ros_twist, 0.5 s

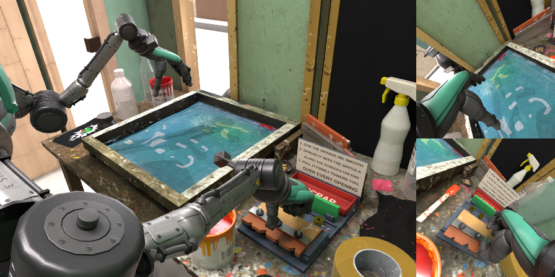R 522 -360 81, 3 1 -100, 99 17 3, 17, tips 17 24 106, 17 69 107, 6 43 74, -10 40 66, -21 39 59. L 556 125 234, 0 0 -100, -100 0 0, 96, tips 15 12 123, 21 -106 124, 4 -106 125, -13 -107 122, -28 -104 102. Base. Camera 118 -705 597, 48 72 -51, 81 -58 -7

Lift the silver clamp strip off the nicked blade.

right_twist: {linear: {x: -0.001, y: 0.002, z: -0.035}, angular: {x: 0.00, y: 0.00, z: 0.00}}
right_gripper: {position: 0.018}
right_thumb: {thumb_x: -0.002, thumb_y: 0.000, thumb_z: 0.000}
right_index: {index_x: 0.000, index_y: 0.000, index_z: 0.000}
right_middle: {middle_x: 0.000, middle_y: 0.000, middle_z: 0.000}
right_ring: {ring_x: 0.000, ring_y: 0.000, ring_z: 0.000}
right_little: {little_x: 0.000, little_y: 0.000, little_z: 0.000}
left_twist: {linear: {x: 0.000, y: 0.000, z: 0.000}, angular: {x: 0.00, y: 0.00, z: 0.00}}
left_gripper: {position: 0.096}
left_thumb: {thumb_x: 0.000, thumb_y: 0.000, thumb_z: 0.000}
left_index: {index_x: 0.000, index_y: 0.000, index_z: 0.000}
left_middle: {middle_x: 0.000, middle_y: 0.000, middle_z: 0.000}
left_ring: {ring_x: 0.000, ring_y: 0.000, ring_z: 0.000}
left_little: {little_x: 0.000, little_y: 0.000, little_z: 0.000}
cmd_vel: {linear: {x: 0.000, y: 0.000}, angular: {z: 0.000}}
